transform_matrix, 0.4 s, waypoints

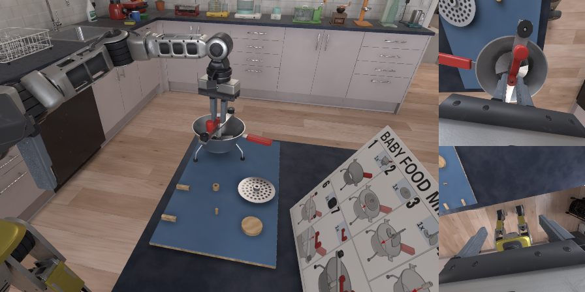R 331 -81 1222, 0 0 -100, 0 -100 0, 110. L 446 491 1048, 0 0 -100, -96 26 0, 19. Base. Camera 574 -220 1438, -14 81 -57, 98 18 2
right matrix: 1.000 0.000 0.001 0.331 0.000 -1.000 0.002 -0.081 0.001 -0.002 -1.000 1.222; gripper: 0.110
left matrix: -0.263 -0.965 0.002 0.446 -0.965 0.263 0.003 0.491 -0.003 -0.001 -1.000 1.048; gripper: 0.019
base: 0.000 0.000 0.000

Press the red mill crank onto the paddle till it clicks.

right matrix: 1.000 0.000 0.000 0.332 0.000 -1.000 0.001 -0.080 0.000 -0.001 -1.000 1.222
left matrix: -0.263 -0.965 0.000 0.446 -0.965 0.263 0.001 0.491 -0.001 0.000 -1.000 1.034; gripper: 0.000
